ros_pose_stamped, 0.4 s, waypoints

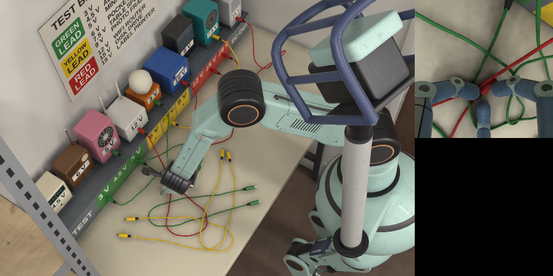R 463 240 7, 37 -29 -88, -22 -95 22, 20, tips 0 -15 130, 17 9 132, -17 10 133. Base. Camera -164 806 1541, 34 -41 -84, -83 -55 -7
pose: {position: {x: 0.4631, y: 0.2400, z: 0.0067}, orientation: {x: 0.966, y: -0.084, z: 0.204, w: 0.134}}
gripper: {position: 0.0198}
thumb: {thumb_x: 0.0000, thumb_y: -0.0150, thumb_z: 0.1299}
index: {index_x: 0.0167, index_y: 0.0093, index_z: 0.1325}
middle: {middle_x: -0.0169, middle_y: 0.0097, middle_z: 0.1328}
base: {forward: 0.0000, left: 0.0000, turn_left: 0.000}

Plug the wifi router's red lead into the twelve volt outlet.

pose: {position: {x: 0.4609, y: 0.2409, z: 0.0014}, orientation: {x: 0.966, y: -0.081, z: 0.203, w: 0.137}}
gripper: {position: 0.0136}
thumb: {thumb_x: 0.0000, thumb_y: -0.0142, thumb_z: 0.1328}
index: {index_x: 0.0127, index_y: 0.0073, index_z: 0.1325}
middle: {middle_x: -0.0126, middle_y: 0.0070, middle_z: 0.1327}
base: {forward: 0.0002, left: 0.0000, turn_left: 0.000}
